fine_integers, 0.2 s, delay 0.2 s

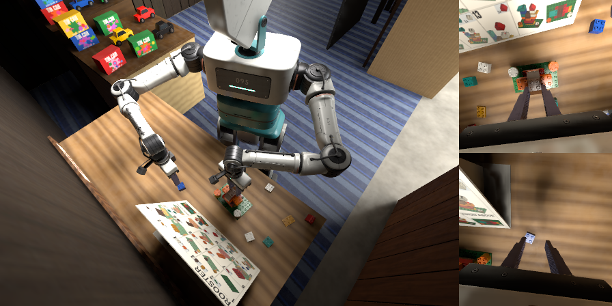R 447 -220 83, 0 0 -100, -46 -89 0, 51. L 413 58 89, 1 0 -100, -46 -89 0, 30. Base. Camera 749 195 938, -50 -22 -84, -34 94 -4
44717,-21966,8294,30531,-7385,15,5140,41280,5841,8907,-30537,7357,-88,3042,0,0,0

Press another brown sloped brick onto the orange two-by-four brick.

44809,-21962,8256,30527,-7383,-11,5140,41291,5846,8907,-30565,7365,42,5142,4,-2,2
